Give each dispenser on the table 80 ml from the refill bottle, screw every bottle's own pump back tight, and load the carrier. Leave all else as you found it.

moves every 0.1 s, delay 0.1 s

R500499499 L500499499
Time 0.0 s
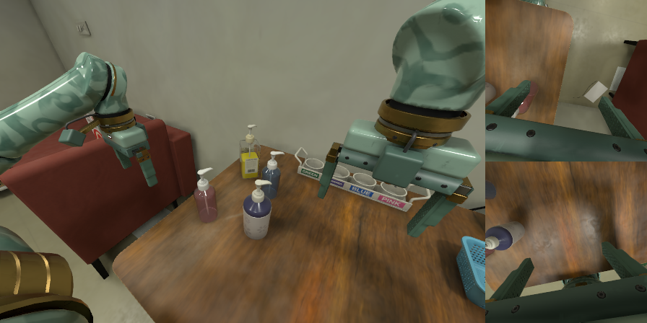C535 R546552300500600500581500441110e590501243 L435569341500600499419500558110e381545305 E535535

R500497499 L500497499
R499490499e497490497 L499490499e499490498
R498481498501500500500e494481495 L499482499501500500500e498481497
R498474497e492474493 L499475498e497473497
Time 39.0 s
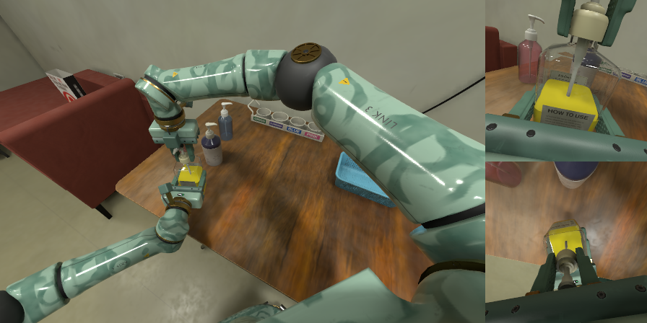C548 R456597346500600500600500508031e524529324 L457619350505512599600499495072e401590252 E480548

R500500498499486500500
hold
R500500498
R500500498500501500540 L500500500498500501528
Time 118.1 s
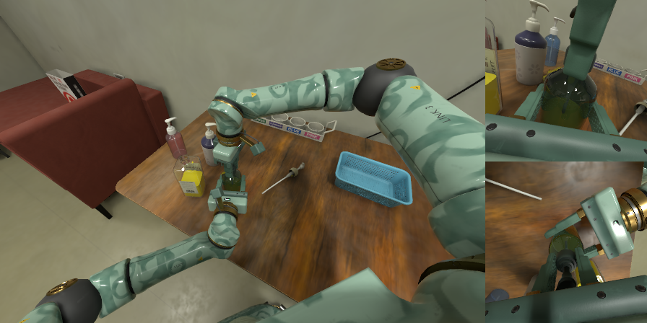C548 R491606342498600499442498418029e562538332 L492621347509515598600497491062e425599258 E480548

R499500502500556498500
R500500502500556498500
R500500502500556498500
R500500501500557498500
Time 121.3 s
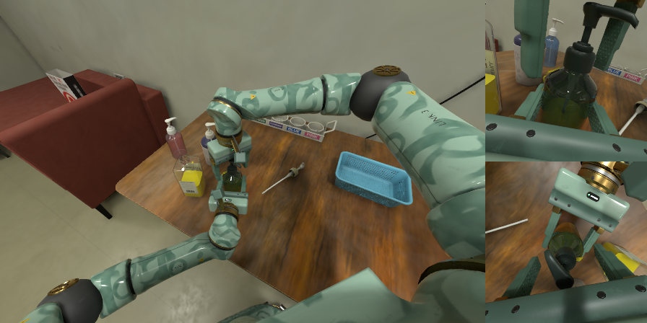C548 R490607342499600499421499439086e562539332 L492621346509514599600499491062e425599258 E480548

R500499500500444501500
R500500500500444501500
R501500500500445501500
R501499499500444501500
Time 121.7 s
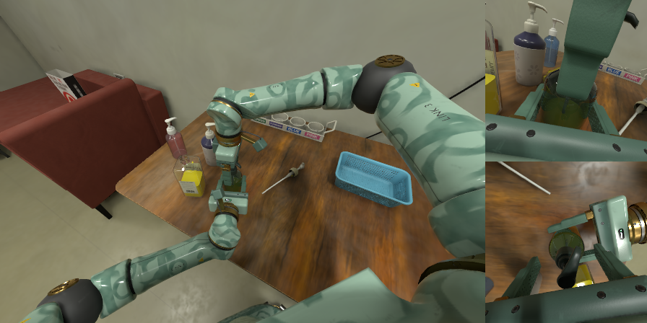C548 R490607342499600499491499400086e561535332 L492621346509514599600499491062e425599258 E480548

R500499500500444501500
R500500500500444500500
R500500500500444500500
R500499499500444501500
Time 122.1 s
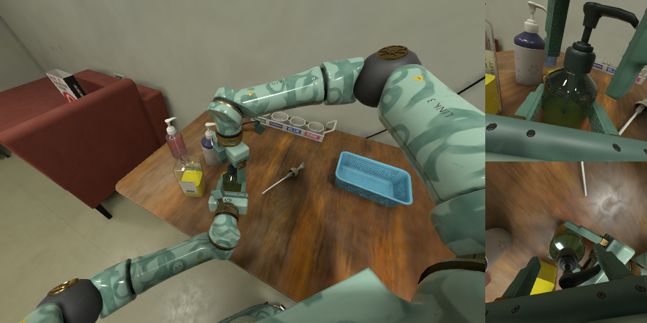C548 R491607342500600499573500432086e559531332 L492621346509514599600499491062e425599258 E480548

R500499499500444501500
R500499500500444501500
R500499500500444501500
R500500499500448501500
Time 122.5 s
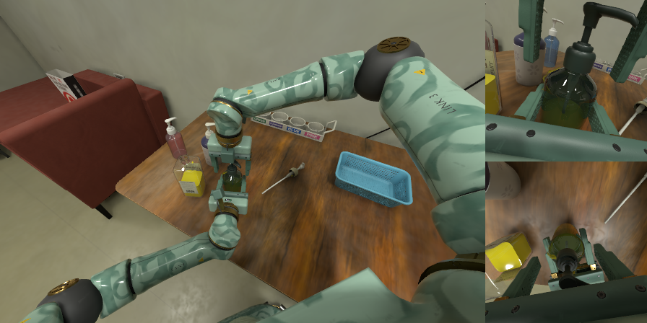C548 R490607342499600499600501497086e559529332 L492621346509514599600499491062e425599258 E480548

R500500499500467500500
R500499500500487500500
hold
R500499500500501500460
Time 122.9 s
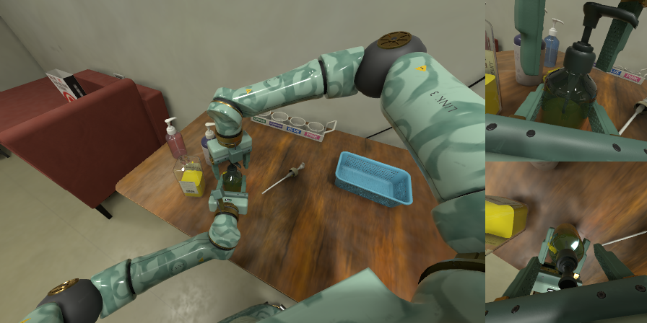C548 R490607342499600499589501546086e558527331 L492621346509514599600499491062e425599258 E480548

R500500499500501500460
R500500499500500500460
R501500499500500500478
hold
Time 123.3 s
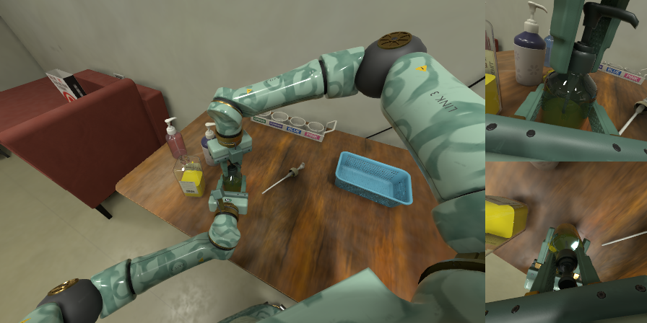C548 R490607342499600499589501545030e558527331 L492621346509514599600499491062e425599258 E480548

hold
R500499500
hold
hold
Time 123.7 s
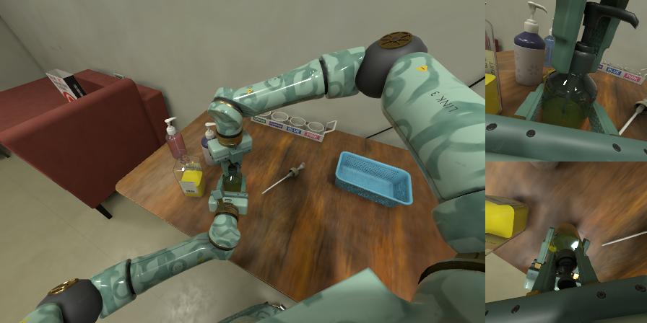C548 R490607342499600499589501545029e559527331 L492621346509514599600499491062e425599258 E480548

R500499499500521499492
R500500499500543499500
R500500499500553499500
R500499500500553499500
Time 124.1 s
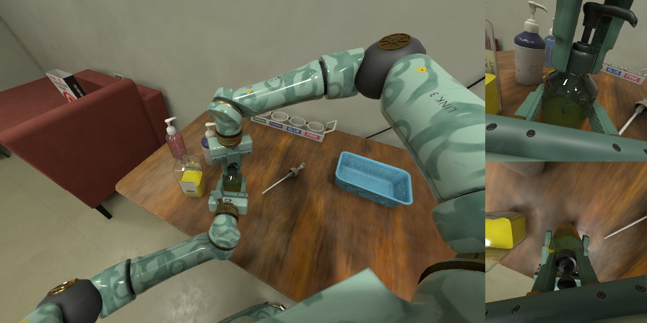C548 R491607342499600499600501508029e559529332 L492621346510514599600498491062e425599258 E480548

R500499500500553499500
R499499500500552499500
R499499500501552499500
R499499500501553499500
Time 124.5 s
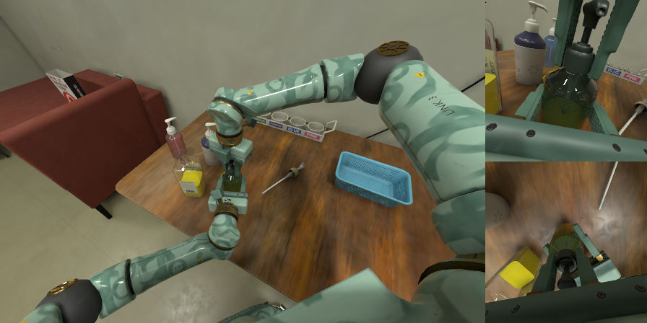C548 R491607342499600498583500444029e560531332 L492621346509514599600498491062e425599258 E480548

R499499500501553499500
R499500500500553499500
R499500500500554499500
R499500500501553499500
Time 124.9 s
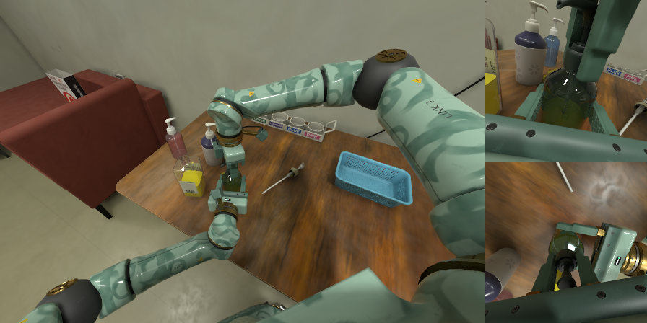C548 R491607342500600498512498401029e561534332 L492621347510514598600498490062e425599258 E480548

R499500500501553499500
R499500501500553499500
R499500501500554500500
R499500501501554500500
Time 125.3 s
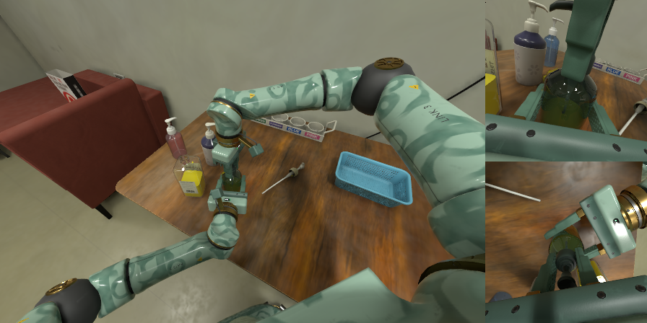C548 R491607342500600498439498421029e562538332 L492621347510515598600498491062e425599258 E480548

R499500501501553499500
R499500501500553499500
R500500502501553499500
R500500502501553499500
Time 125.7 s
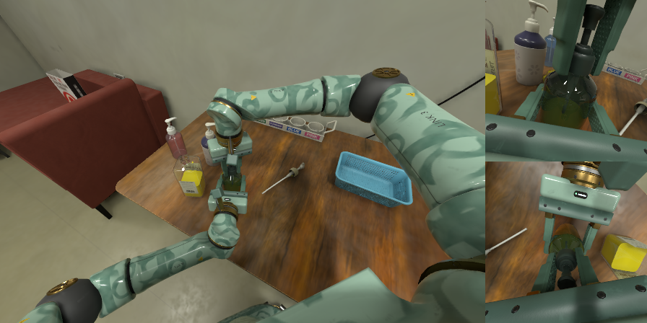C548 R491607342499600498403499475029e562541332 L492621347510515598600498490062e425599258 E480548

R500500502501547499500
R500501501500540499500
R500501501500537499500
R500500501500538499500
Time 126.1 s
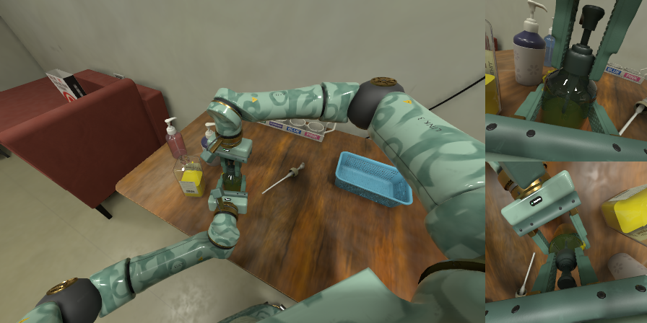C548 R490607342499600499409500541029e563544332 L492621347510515598599498490062e425599258 E480548

R500501501500539499500
R500501501500536499500
R500500501500524499500
R500500501500512500500
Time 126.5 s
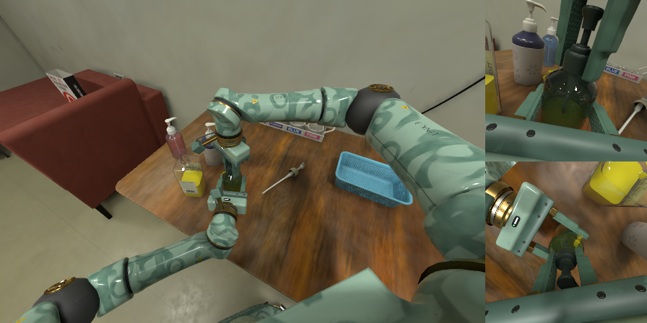C548 R490607342499600499442501582029e563548331 L492621346512515598599498488062e424599258 E480548

hold
hold
hold
R500500500500500500500 L500500500500500500500
